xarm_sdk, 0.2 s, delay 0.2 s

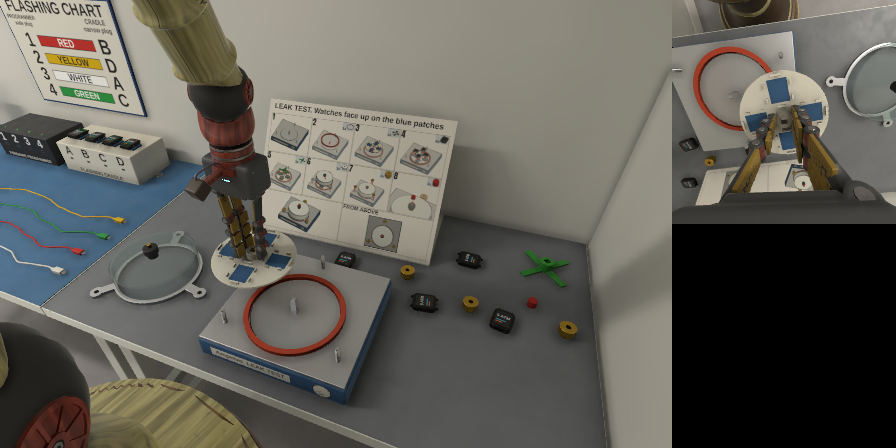R 431 200 921, 0 1 -100, -13 99 1, 25. Base. Camera 66 -241 1393, 65 45 -61, 56 -83 -3
arm.set_servo_cartesian([431.5, 200.0, 921.2, 179.6, 0.2, -172.8])
arm.set_gripper_position(158)
base.move(0.0, 0.0, 0.0)

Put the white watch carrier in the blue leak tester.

arm.set_servo_cartesian([410.3, 106.5, 919.0, 180.0, -0.1, -176.4])
arm.set_gripper_position(0)
